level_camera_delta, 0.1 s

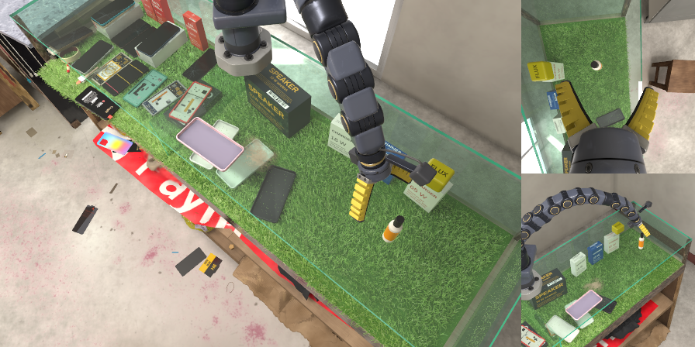R 164 623 278, 30 89 -35, -79 3 -61, 79. Camera 1852, -7 88 47, 100 8 0

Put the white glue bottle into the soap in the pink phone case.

R532536494493492498499
